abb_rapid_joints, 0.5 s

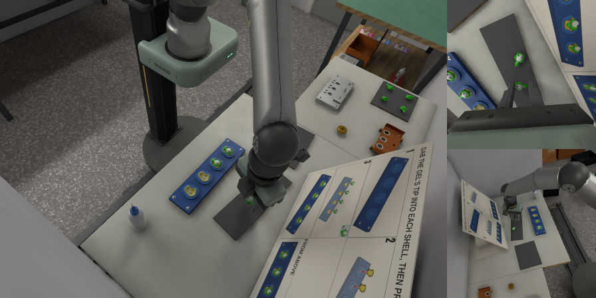R joints 24 46 -20 80 17 57 -113, 534 -358 42, 0 0 -100, 92 -40 0, 29. Torso joints 463. Base. Camera 601 -662 636, -28 52 -81, 80 59 10
MoveAbsJ [23.6,45.8,-19.6,80.2,16.5,57.0,-113.3], vmax, fine, tool0;
g_MoveTo 28.9;
Set_torso [462.7];
Set_base [0.0,0.0,0.0];

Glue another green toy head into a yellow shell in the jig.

MoveAbsJ [19.3,42.0,-28.7,86.8,22.5,57.1,-87.5], vmax, fine, tool0;
g_MoveTo 22.5;
Set_torso [463.9];
